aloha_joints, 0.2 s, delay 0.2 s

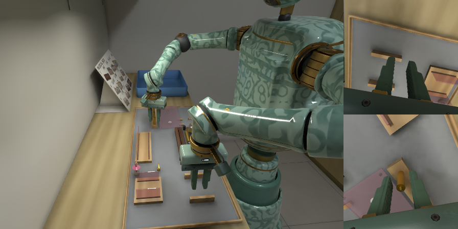R joints 90 30 -110 88 107 -79 12, 501 -162 51, 0 0 -100, 94 -35 0, 28. L joints 106 68 -116 119 110 -87 -14, 397 327 135, -1 1 -100, 100 -1 -1, 20. Torso joints 340. Base. Camera 528 703 570, -11 -86 -49, -99 11 3
[1.853, 1.190, -2.030, 2.081, 1.920, -1.525, -0.241, 0.18, 1.570, 0.527, -1.918, 1.530, 1.867, -1.371, 0.212, 0.25, 0.340, 0.000, 0.000, 0.000]

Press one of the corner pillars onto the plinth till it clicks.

[1.853, 1.190, -2.030, 2.081, 1.920, -1.525, -0.241, 0.18, 1.571, 0.527, -1.918, 1.529, 1.869, -1.373, 0.211, 0.00, 0.340, 0.000, 0.000, 0.000]
